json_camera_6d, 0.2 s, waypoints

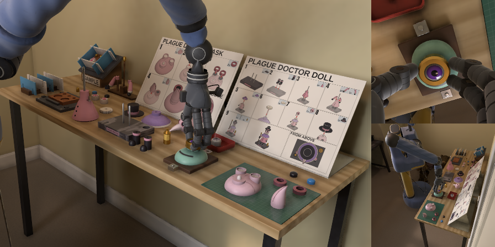R 25 47 1241, -4 93 35, 39 34 -85, 44, tips 0 -34 177, 15 32 178, -15 32 178. Base. Camera 559, 5 -93 -36
{"arm": {"position": [0.025, 0.047, 1.241], "rotation": [0.919, -0.101, 0.381, 0.391, 0.341, -0.855], "gripper": 0.044, "thumb": [0.000, -0.034, 0.177], "index": [0.015, 0.032, 0.178], "middle": [-0.015, 0.032, 0.178]}, "base": [0.000, 0.000, 0.000]}

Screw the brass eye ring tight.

{"arm": {"position": [0.027, 0.048, 1.241], "rotation": [0.999, 0.050, 0.002, -0.016, 0.352, -0.936], "gripper": 0.026, "thumb": [0.000, -0.020, 0.172], "index": [0.015, 0.022, 0.175], "middle": [-0.015, 0.021, 0.175]}, "base": [0.000, 0.000, 0.000]}
